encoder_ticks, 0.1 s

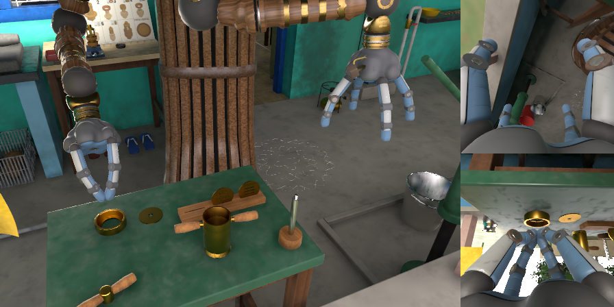R joints -64 -33 46 112 22 -43 -44, 589 -240 70, 66 25 -71, 21 84 49, 2, tips 0 -11 180, 11 0 180, 0 11 180, -11 0 180. L joints -51 53 113 129 -41 -93 7, 446 418 184, 13 6 -99, 1 -100 -6, 195, tips 0 110 179, 110 0 179, 0 -110 179, -110 0 179. Torso joints 498. Base. Camera 1266 27 609, -84 4 -54, 4 100 1
1314,1676,2576,3320,2294,1556,1552,2,0,-11,180,11,0,180,0,11,180,-11,0,180,1472,2655,3335,3521,1579,984,2130,195,0,110,179,110,0,179,0,-110,179,-110,0,179,498,0,0,2048

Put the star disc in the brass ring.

1299,1691,2591,3326,2288,1504,1556,0,0,-4,177,3,1,176,0,2,176,-3,0,176,1473,2655,3334,3521,1578,984,2131,195,0,110,179,110,0,179,0,-110,179,-110,0,179,498,0,0,2048
